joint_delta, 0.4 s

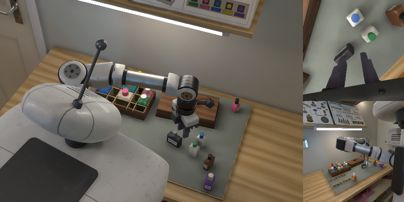R joints -56 105 84 124 74 86 -34, 625 -58 112, 0 0 -100, -57 -82 0, 28. Torso joints 619. Base. Camera -230 -414 1303, 58 33 -75, 51 -86 1

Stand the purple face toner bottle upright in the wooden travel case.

R626509488551490487496500
